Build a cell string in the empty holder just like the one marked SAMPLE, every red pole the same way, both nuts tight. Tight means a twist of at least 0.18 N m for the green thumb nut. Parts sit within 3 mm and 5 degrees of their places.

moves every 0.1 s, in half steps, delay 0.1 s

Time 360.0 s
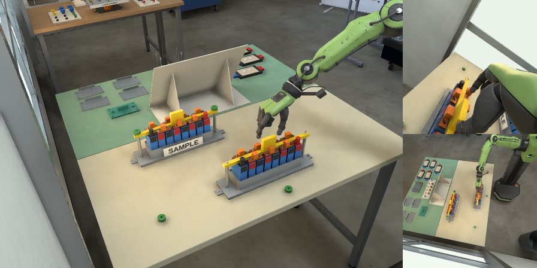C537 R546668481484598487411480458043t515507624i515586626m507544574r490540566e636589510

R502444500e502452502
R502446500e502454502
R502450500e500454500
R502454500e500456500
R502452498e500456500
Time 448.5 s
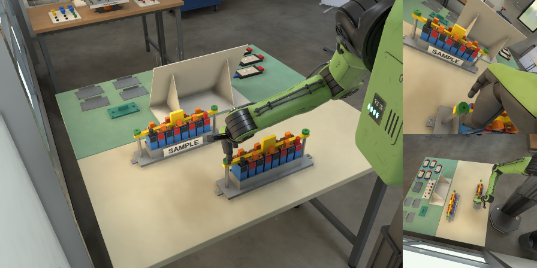C537 R512675464500600503486497599020t515522624i515572625m506543574r490540566e585610458

R501442494508482503500
R501460494504472504500
R500482498502466502500
R498496504500468500500
R497500508500472500500
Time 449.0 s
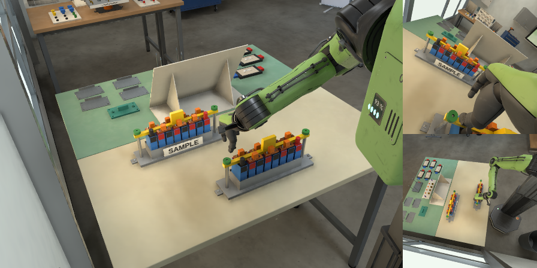C537 R512664464497600509465491593020t515522624i515572625m506543574r490540566e586597468

R497500506500480500500
hold
hold
hold
R500500500 B498500502
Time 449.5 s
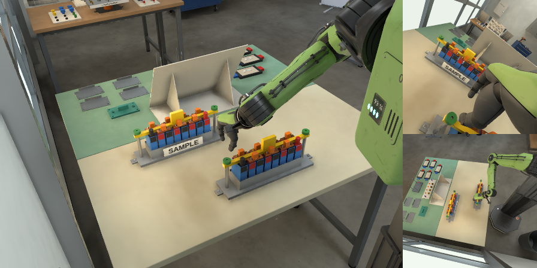C537 R512664465496600508455491589020t515522624i515572625m506543574r490540566e585590473

B492500511
B483500524
B473499539
R504498498 B464498551
B457498561
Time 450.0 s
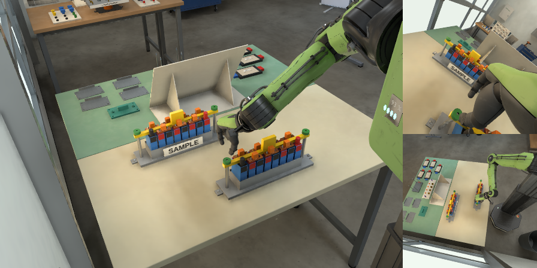C537 R511664459495600508448491585020t515522624i515572625m506543574r490540566e585590473

R502498500500498500500 B451497567
B447496573
R500500500 B445496576
B445496576
B446496573
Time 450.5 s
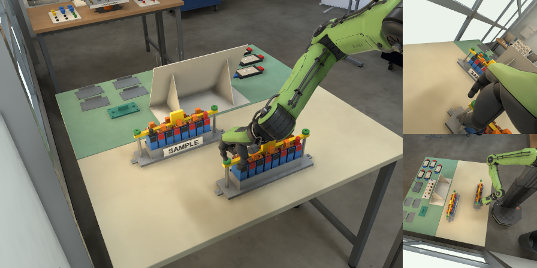C537 R515664441493600506427491568020t515522624i515572625m506543574r490540566e582590474

B449496569
B455497561
B462498551
B470498540
R498502500 B479499529
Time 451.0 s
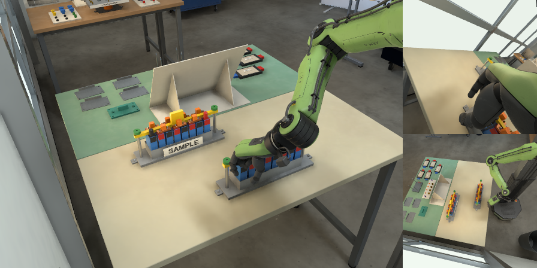C537 R522664427492600504413491549020t515522624i515572625m506543574r490540566e579590474

B489499514
R498500500500502500500 B496499501
B498499488
B497499475
R502500502 B495500462
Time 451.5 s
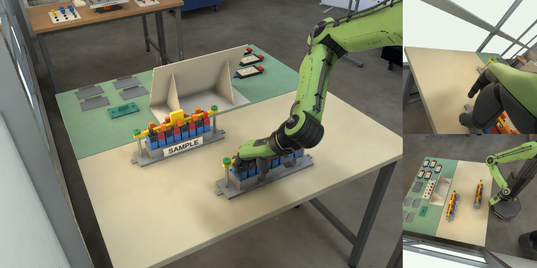C537 R524664428492600505413491548020t515522624i515572625m506543574r490540566e580590475

R505500506 B494500450
B492500440
B491500432
B490500426
R502498500 B490500423
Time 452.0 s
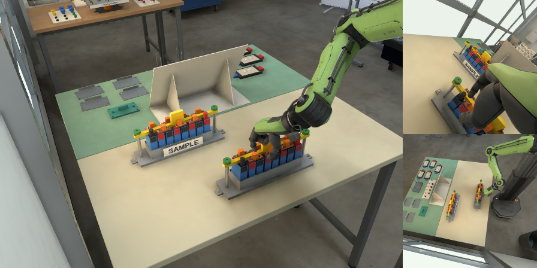C537 R539664456493600506425491565020t515522624i515572625m506543574r490540566e601590489

B490500423
B490500423
B490500427
B491500434
B492500443
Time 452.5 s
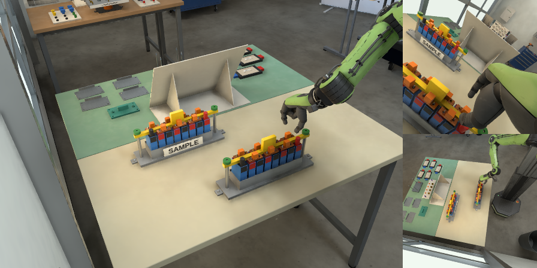C537 R567664487494600508445491583020t515522624i515572625m506543574r490540566e635589502

B494500454
R498500498 B495500466
B497500481
R496500498
hold
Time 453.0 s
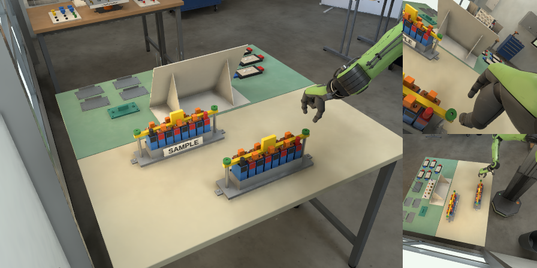C537 R583664498495600508457491590020t515522624i515572625m506543574r490540566e656589505

R496500498
hold
hold
hold
R500504500498488498500
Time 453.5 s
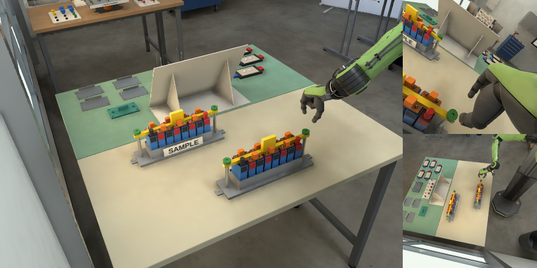C537 R582664498496600508456491590020t515522624i515572625m506543574r490540566e656590505

R498510498498476496500
R498514500497470494500
R498516500495466494500
R498516500495462494500
R498518498495462492500
